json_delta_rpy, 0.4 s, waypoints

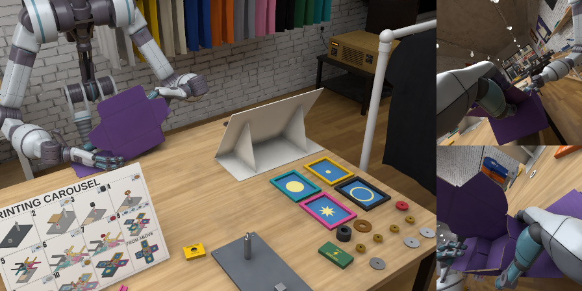R 627 -109 43, -5 100 -1, 98 5 -21, 119, tips 18 -26 144, 31 144 144, 8 147 144. L 608 80 139, 7 -73 -68, -7 68 -73, 33, tips 21 -30 153, 29 -83 155, 6 -83 154. Base. Camera 2092 -445 907, -74 43 -52, 52 85 -4

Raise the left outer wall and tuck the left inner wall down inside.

{"right": {"position": {"x": -0.8, "y": 4.2, "z": -5.7}, "rotation": {"roll": 4.0, "pitch": -0.6, "yaw": 0.7}, "thumb": {"thumb_x": 3.2, "thumb_y": 1.7, "thumb_z": 0.8}, "index": {"index_x": -1.0, "index_y": -4.3, "index_z": 2.0}, "middle": {"middle_x": -1.7, "middle_y": -1.1, "middle_z": 0.6}}, "left": {"position": {"x": 5.0, "y": 10.0, "z": -20.8}, "rotation": {"roll": 15.3, "pitch": 1.8, "yaw": -3.4}, "grip": 0.26, "thumb": {"thumb_x": 1.3, "thumb_y": -3.6, "thumb_z": -0.1}, "index": {"index_x": 0.0, "index_y": -2.0, "index_z": -1.0}, "middle": {"middle_x": 0.0, "middle_y": -2.0, "middle_z": 0.0}}, "base": {"forward": 0.0, "left": -0.2, "turn_left": 0.0}}
